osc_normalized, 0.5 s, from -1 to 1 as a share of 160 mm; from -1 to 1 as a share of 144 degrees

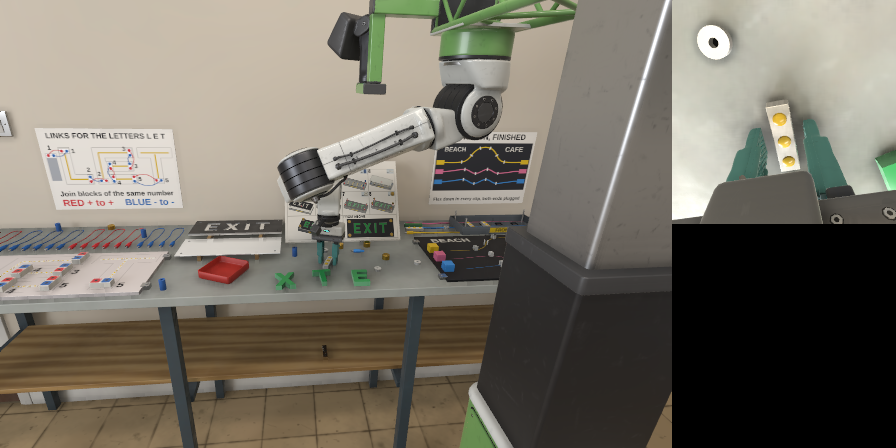R 580 268 16, 0 0 -100, -35 -94 0, 36. Base. Camera -452 376 537, 93 -12 -36, -12 -99 2

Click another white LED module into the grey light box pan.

[0.000, 0.000, 0.000, 0.000, 0.000, 0.000, 1.00, 0.000, 0.000, 0.000]
